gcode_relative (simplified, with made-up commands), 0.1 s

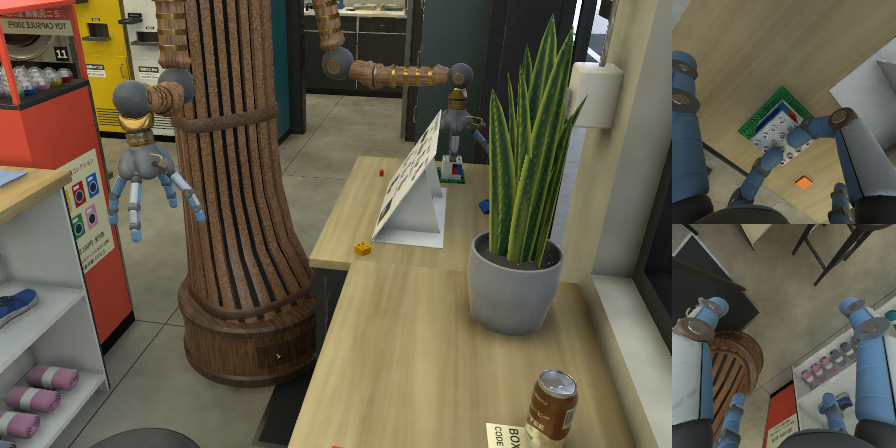R 444 -501 897, 12 0 -99, -70 -71 -8, 195, tips 0 -110 179, 109 0 179, 0 109 179, -109 0 179. L 498 521 827, 1 -1 -100, 68 -73 1, 15, tips 0 19 155, 140 0 162, 0 -16 155, -136 0 166. Base. Camera 1657 -921 1487, -70 56 -45, 63 78 0

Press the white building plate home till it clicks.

T1 G91 G1 X0.2 Y0.7 Z0.2
T2 G91 G1 X0.6 Y0.7 Z11.5 A0.0 B0.0 C0.0 S10.6
T2 M100 (index) -2.3 0.0 1.9
T2 M100 (middle) 0.0 -0.9 0.9
T2 M100 (ring) 1.7 0.0 1.2
